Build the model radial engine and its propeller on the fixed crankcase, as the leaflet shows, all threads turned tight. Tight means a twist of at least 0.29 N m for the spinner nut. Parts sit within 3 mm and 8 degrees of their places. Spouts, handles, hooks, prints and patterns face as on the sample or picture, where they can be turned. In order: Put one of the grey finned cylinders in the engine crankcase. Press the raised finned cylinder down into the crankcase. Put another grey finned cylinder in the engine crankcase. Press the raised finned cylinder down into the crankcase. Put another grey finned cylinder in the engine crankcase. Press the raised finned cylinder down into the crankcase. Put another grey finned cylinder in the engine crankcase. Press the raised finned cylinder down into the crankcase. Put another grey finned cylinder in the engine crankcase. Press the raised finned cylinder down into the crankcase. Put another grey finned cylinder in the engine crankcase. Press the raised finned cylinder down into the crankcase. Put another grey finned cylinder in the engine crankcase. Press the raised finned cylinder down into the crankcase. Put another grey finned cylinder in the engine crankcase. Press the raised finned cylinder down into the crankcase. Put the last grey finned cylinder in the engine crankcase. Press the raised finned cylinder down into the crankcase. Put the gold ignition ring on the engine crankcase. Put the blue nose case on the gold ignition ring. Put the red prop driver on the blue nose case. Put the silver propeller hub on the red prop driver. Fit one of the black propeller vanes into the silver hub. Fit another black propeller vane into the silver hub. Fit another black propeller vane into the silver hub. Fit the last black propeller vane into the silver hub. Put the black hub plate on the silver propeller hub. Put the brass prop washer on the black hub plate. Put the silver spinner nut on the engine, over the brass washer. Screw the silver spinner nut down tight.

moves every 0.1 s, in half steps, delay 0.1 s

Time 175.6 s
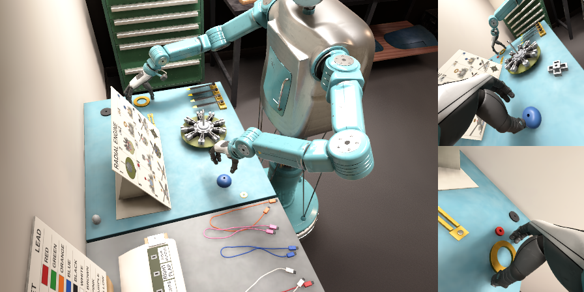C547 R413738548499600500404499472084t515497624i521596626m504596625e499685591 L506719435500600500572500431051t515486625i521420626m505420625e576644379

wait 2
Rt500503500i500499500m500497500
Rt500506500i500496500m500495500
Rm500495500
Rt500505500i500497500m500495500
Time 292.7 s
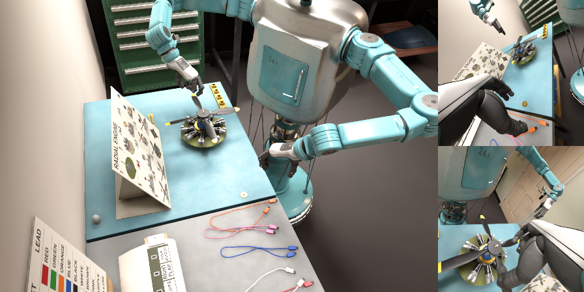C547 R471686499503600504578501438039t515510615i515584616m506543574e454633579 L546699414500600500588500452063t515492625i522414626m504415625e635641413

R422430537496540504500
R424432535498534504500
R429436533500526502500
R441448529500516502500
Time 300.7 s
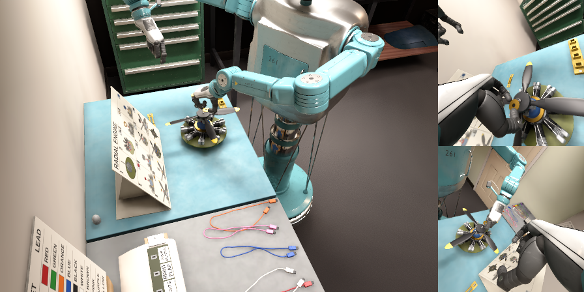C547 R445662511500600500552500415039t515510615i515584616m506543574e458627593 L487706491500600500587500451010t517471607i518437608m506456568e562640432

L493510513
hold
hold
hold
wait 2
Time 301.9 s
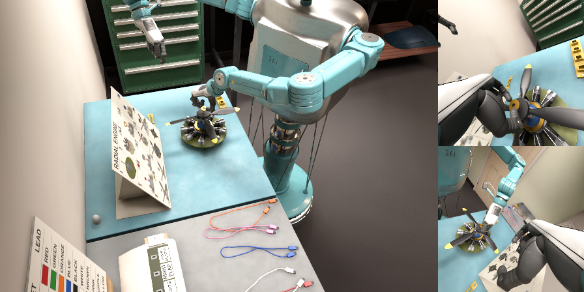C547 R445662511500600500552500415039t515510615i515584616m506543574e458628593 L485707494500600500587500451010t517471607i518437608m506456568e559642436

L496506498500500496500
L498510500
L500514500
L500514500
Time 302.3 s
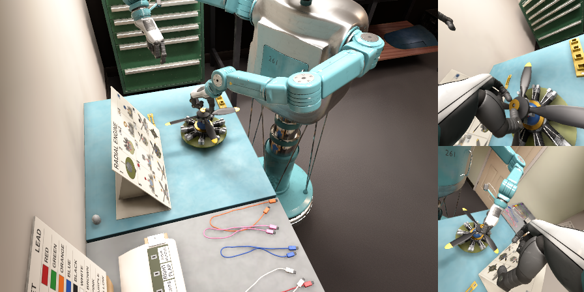C547 R445662511500600500552500415039t515510615i515584616m506543574e458628593 L485709493503600500587498451010t517471607i518437608m506456568e559642436

L500516500
L500516500
L500512500
hold
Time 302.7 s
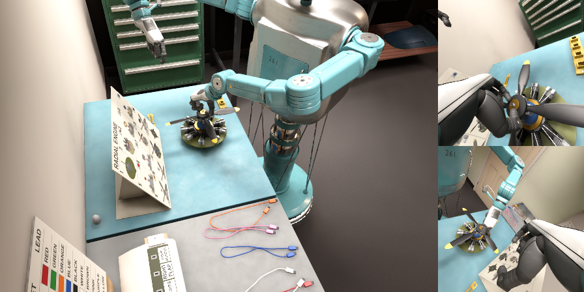C547 R445662511500600500552500415039t515510615i515584616m506543574e458628593 L485712493503600500587498451010t517471607i518437608m506456568e558645437

hold
Lt500499499i500503499
L500500500i500502499
Lt500501500i501500500
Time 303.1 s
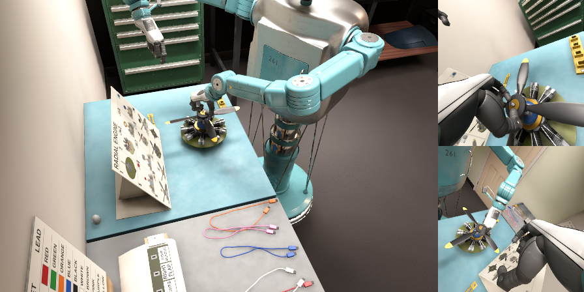C547 R445662511500600500552500415039t515510615i515584616m506543574e458628593 L485712493503600500587498451010t517471607i518437608m506456568e558645437

L500498500i500499500
L500496500t500502500i500498500
L500484500t499503500i499497500
L500470500t499507500i499492500m500500503
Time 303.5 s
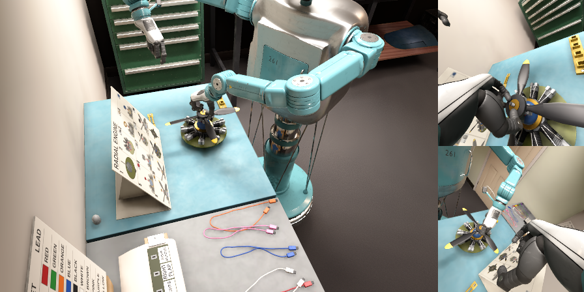C547 R445662511500600500552500415039t515510615i515584616m506543574e458628593 L485712493503600500587498451011t517472607i518436608m506456568e558645437

L500466500t500505500i499493500m500500505e500472498
L500470500m500500505
L500482500
Lm500500502
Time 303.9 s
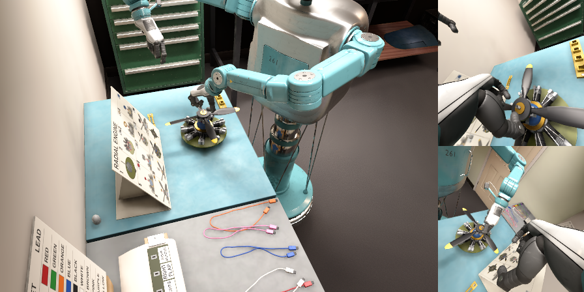C547 R445662511500600500552500415039t515510615i515584616m506543574e458627593 L485706493503600500587498451021t517478607i517428608m506456572e559640436

hold
hold
L500484498
L503466494
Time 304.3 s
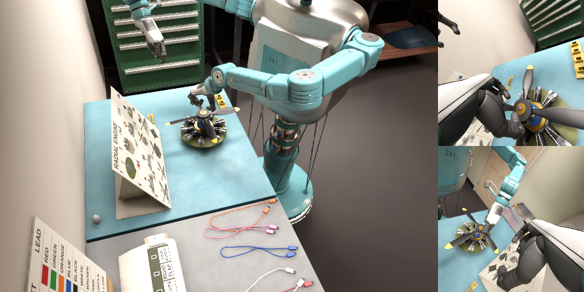C547 R445662511500600500552500415039t515510615i515584616m506543574e458628593 L485705493503600500587498451021t517478607i517428608m506456574e559640436

L514458477
L530460455500498500500
L547456428500496500500
L559452409498494500500e580466437
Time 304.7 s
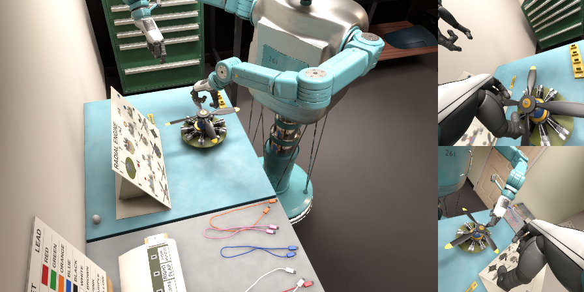C547 R445662511500600500552500415039t515510615i515584616m506543574e458628593 L489696486502600500588498452021t517478607i517428608m506456574e563635432

L566450400498490502500e592460440
L568452398496486502500e602464445
L568452398494482501500
L566454398494478501500
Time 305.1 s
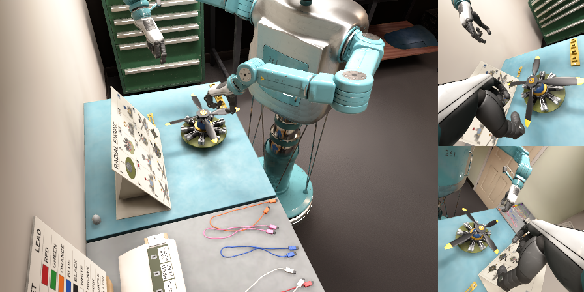C547 R445662511500600500552500415039t515510615i515584616m506543574e458628593 L503686465501600498592499460021t517478607i517428608m506456574e582628419

L566456398492476503500
L566456400492474503500
L566458400490472503500e599482489
L566458400490472501500e595482497
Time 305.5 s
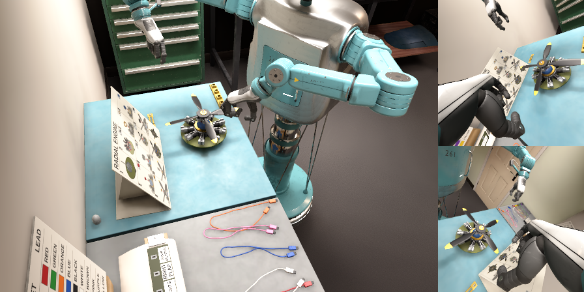C547 R445662511500600500552500415039t515510615i515584616m506543574e458628593 L517676444498600492597500477021t517478607i517428608m506456574e605625413

L566458400490474501500e588490502
L566458400492474501500e584498506
L564456400490474501500e577498509
L566458400490472501500e569500513
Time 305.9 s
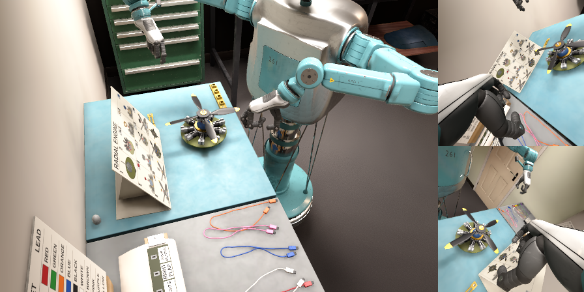C547 R445662511500600500552500415039t515510615i515584616m506543574e458628593 L531667422499599485600501497021t517478607i517428608m506456574e624623413

L566460400490472499500e561502514
L564460400490474499500
L564458400490474499500
L564458400490472499500
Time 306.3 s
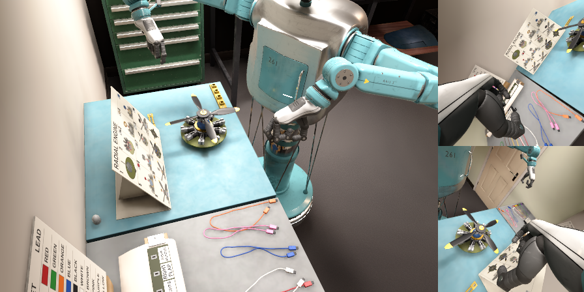C547 R445662511500600500552500415039t515510615i515584616m506543574e457628593 L545658400502598479599501516021t517478607i517428608m506456574e638623416

L564458398488472499500
L564460398488474499500e523494510
L564460398490476497500
L566460398492478497500
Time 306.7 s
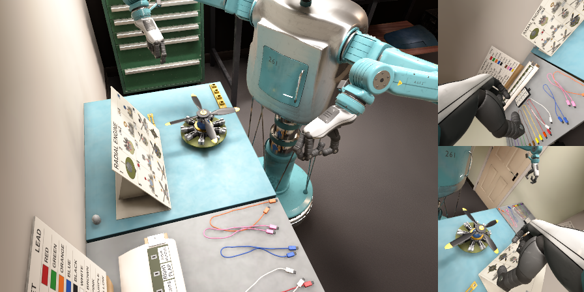C547 R445662511500600500552500415039t515510615i515584616m506543574e458628593 L559649378507596472594503535021t517478607i517428608m506456574e644624418

L566460398494482497500
L566458396494488497500
L564460402494492499500
L557464411496494500500
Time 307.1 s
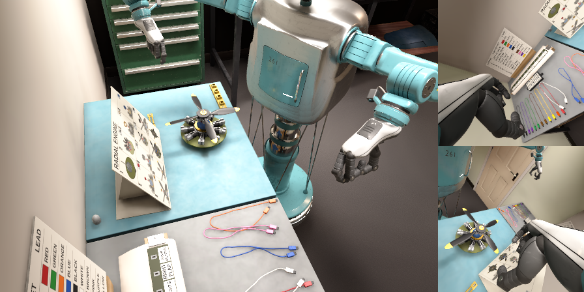C547 R445662511500600500552500415039t515510615i515584616m506543574e458628593 L574640356512595470589503546021t517478607i517428608m506456574e644623418

L543472432
L528482454e482484498
L514492477
L503496492
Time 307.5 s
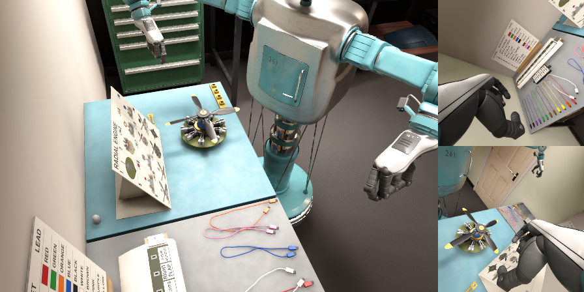C547 R445662511500600500552500415039t515510615i515584616m506543574e458628593 L582635343513594470588503547021t517478607i517428608m506456574e640620417

hold
hold
hold
Lt500501501i499499502m500500501
Lt501505508i499492510m499499512
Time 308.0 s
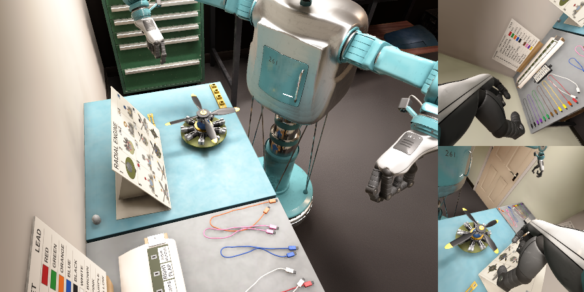C547 R445662511500600500552500415039t515510615i515584616m506543574e458628593 L582635343513594469588503547021t517478607i517428608m506456574e639619417

Lt502517516i501480516m499491532
Lt500527515i503474513m498462546
Lt499527508i504480506m499441537
Lt498517501i502488500m499448518
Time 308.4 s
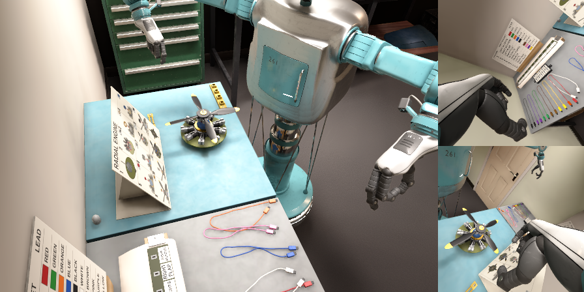C547 R445662511500600500552500415039t515510615i515584616m506543574e458628593 L582635343513594469588503547052t518494622i517407624m505447607e639619417

Lt498507499i502494499
Lt498503499m500490499
hold
hold
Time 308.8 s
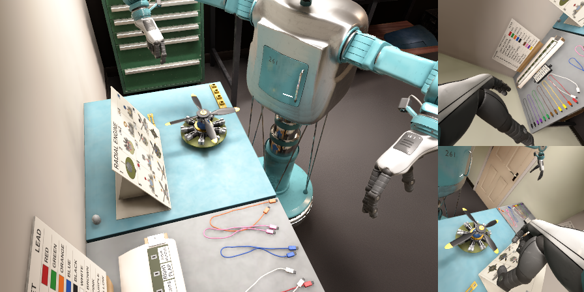C547 R445662511500600500552500415039t515510615i515584616m506543574e458628593 L582635343513594469588503547096t516511623i520394624m504395626e639619417

Le496510496
Le495520493
Le489524489
Le487524489
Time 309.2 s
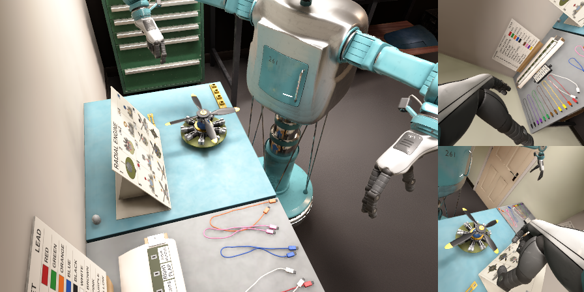C547 R445662511500600500552500415039t515510615i515584616m506543574e458628593 L582635343513594469588503547096t515512623i521394624m504394625e639621416

L500500500e485524489
Le487524491
Le487522491
Le485520491
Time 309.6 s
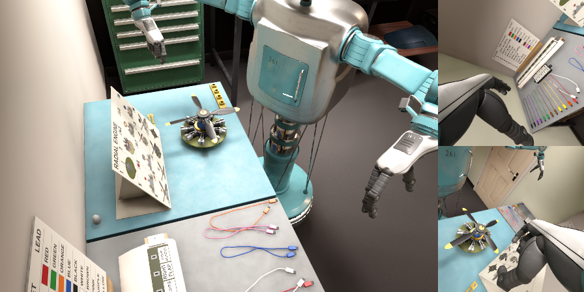C547 R445662511500600500552500415039t515510615i515584616m506543574e458628593 L582635343513594469588503547096t515512623i521394624m504394625e636627414

Re498504500 Le481522492
Le479524492
Re502492502 Le477524492
Le475522492
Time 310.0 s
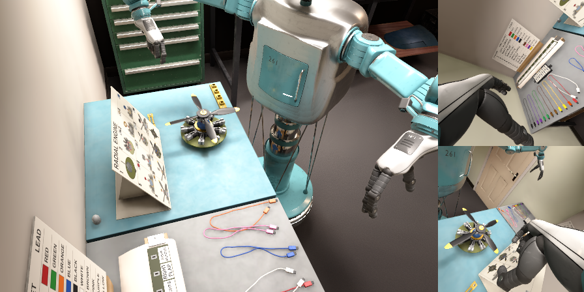C547 R445662511500600500552500415039t515510615i515584616m506543574e457628593 L582635343513594469588503547096t515512623i521394624m504394625e632631413

Le473522493
Le469522493
Le467520493
Le472516495
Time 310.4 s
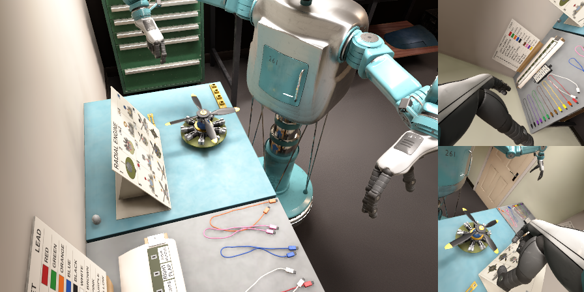C547 R445662511500600500552500415039t515510615i515584616m506543574e458627593 L582635343513594469588504547096t515512623i521394624m504394625e627637411

hold
hold
hold
B500501499
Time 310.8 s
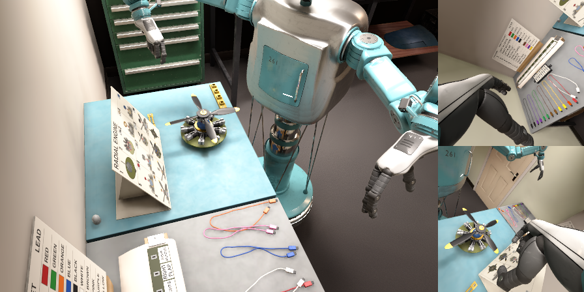C547 R445662511500600500552500415039t515510615i515584616m506543574e458627593 L582635343513594469588503547096t515512623i521394624m504394625e623639411

B499503496
B498506490
B497510483
B496514477
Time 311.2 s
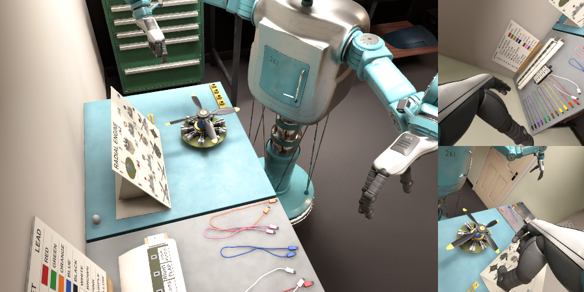C547 R446662513500600500550500414039t515510615i515584616m506543574e460627594 L580635342512594469589503545096t515512623i521394624m504394625e623639410

B495518471
B494522464
B494526458
B493529453
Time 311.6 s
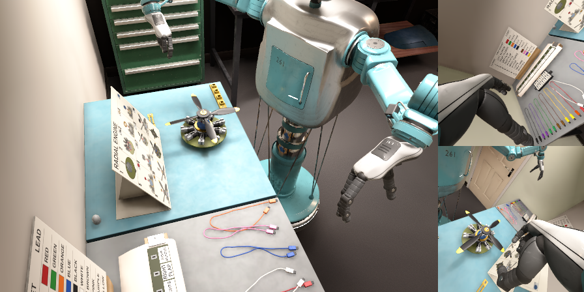C547 R452662522500600500541500409039t515510615i515584616m506543574e472627601 L568635339509594468593503536096t515512623i521394624m504394625e618639403

B492532448
B491535443
B491538438
B490540434
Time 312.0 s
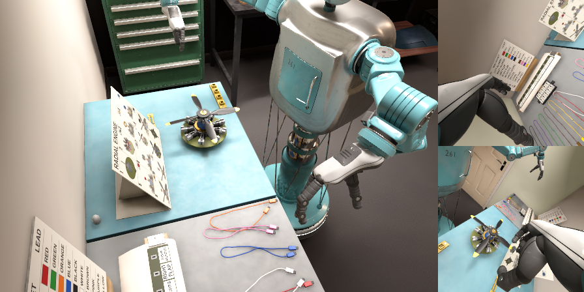C547 R464662536500600500525500403039t515510615i515584616m506543574e496627610 L548635336504594467598503520096t515512623i521394624m504394625e608639391

B490543430
B490545427
B489547424
B489548422
